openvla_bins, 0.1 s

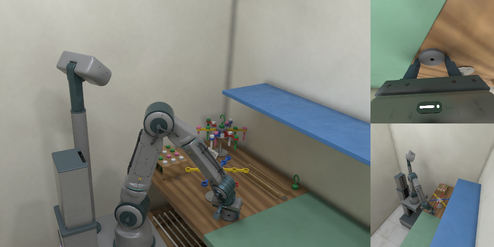R 180 370 1453, 18 64 75, -91 -19 38, 61. Base. Camera 934, 3 -91 -40

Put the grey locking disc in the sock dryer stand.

127 127 126 128 128 128 118 128 128 128
